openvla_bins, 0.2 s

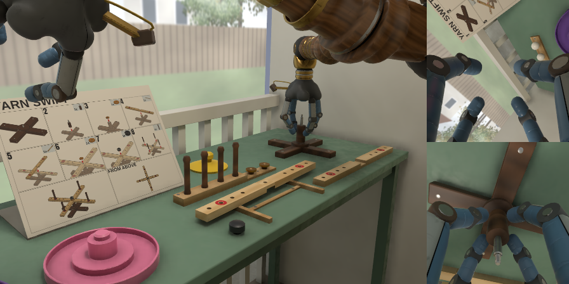R 314 -46 1367, 0 97 26, 95 -8 31, 44, tips 0 -32 179, 32 0 179, 0 32 179, -32 0 179. L -260 -106 507, -64 44 63, 54 84 -3, 70, tips 0 45 179, 45 0 179, 0 -45 179, -45 0 179. Base. Camera 382, 0 -97 -25

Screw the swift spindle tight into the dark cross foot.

128 128 128 128 50 108 58 128 128 128 128 128 128 128 128 128 128 128 128 128 128 128 128 128 128 91 128 128 128 128 128 128 128 128 128 128 128 128 128 128 128
